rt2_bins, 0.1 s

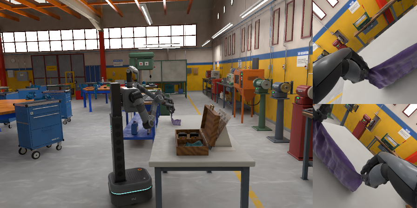R 491 -71 948, 21 -1 -98, 98 -8 21, 0, tips 18 44 121, 25 58 124, 6 54 122, -14 43 56. L 568 151 978, 21 -9 -97, -90 37 -23, 0, tips 17 -48 120, 24 -55 124, 6 -53 123, -14 -43 56. Base. Camera -395 -2453 1429, 28 95 -15, 96 -29 -3

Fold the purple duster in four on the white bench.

0 122 130 122 128 132 130 255 128 128 128 128 128 128 128 128 128 128 128 128 122 130 122 129 131 129 255 128 128 128 128 128 128 128 128 128 128 128 128 128 128 128
